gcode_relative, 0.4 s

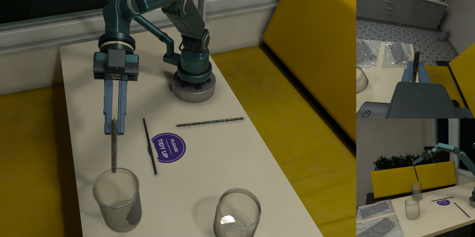R 502 74 343, 78 44 -45, 55 -82 15, 10. Camera 795 354 789, -60 -31 -74, -46 89 0

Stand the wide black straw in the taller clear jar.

G91 G1 X1.7 Y1.2 Z-0.7 A0.0 B0.0 C0.0 S8.0
